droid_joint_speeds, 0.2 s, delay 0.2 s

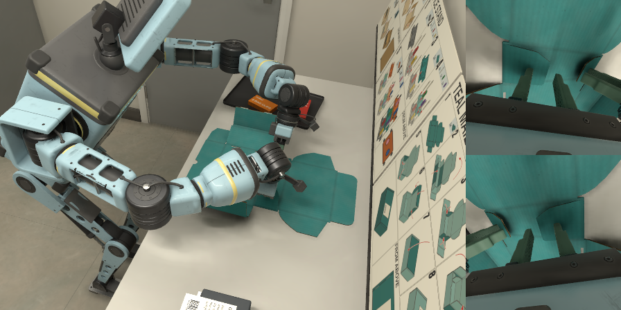R joints 122 22 -85 68 107 -77 45, 631 -65 35, -3 43 -90, -3 -90 -43, 36. L joints 122 20 -84 65 107 -78 43, 631 53 35, -6 -43 -90, 0 -90 43, 36. Torso joints 297. Base. Camera 702 -869 893, -17 71 -68, 96 26 4

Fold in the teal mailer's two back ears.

[0.09, 0.02, 0.02, 0.02, 0.01, -0.10, 0.03, 0.67, 0.09, 0.01, 0.02, 0.02, 0.01, -0.10, 0.04, 0.67, 0.000, 0.000, 0.000, 0.00]
